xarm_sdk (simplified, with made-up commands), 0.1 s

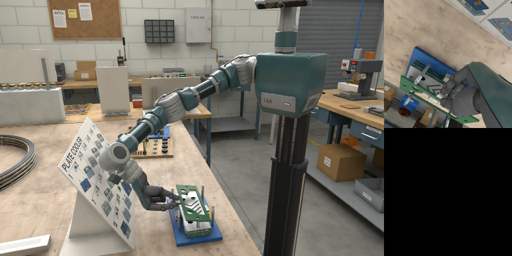R 544 -61 75, -72 68 -17, 18 -6 -98, 0, tips 14 40 125, 23 54 125, 4 53 125, -10 43 56, -22 42 51. Base. Camera 1009 478 545, -67 -67 -32, -71 71 0
arm.set_servo_cartesian([544.2, -61.0, 74.7, -99.9, -4.5, 47.5])
arm.set_gripper_position(0)
arm.move_thumb(14.3, 39.8, 124.7)
arm.move_index(22.9, 54.1, 125.2)
arm.move_middle(4.3, 53.1, 125.1)
arm.move_ring(-10.3, 43.2, 56.1)
arm.move_little(-22.1, 41.9, 51.3)
base.move(0.0, 0.0, 0.0)

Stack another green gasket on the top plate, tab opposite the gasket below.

arm.set_servo_cartesian([544.4, -61.2, 68.1, -100.8, -4.7, 47.8])
arm.move_thumb(16.1, 57.2, 118.5)
arm.move_index(21.6, 47.0, 122.4)
arm.move_middle(4.8, 42.1, 119.1)
arm.move_ring(-10.6, 42.6, 55.9)
arm.move_little(-21.7, 42.0, 51.3)
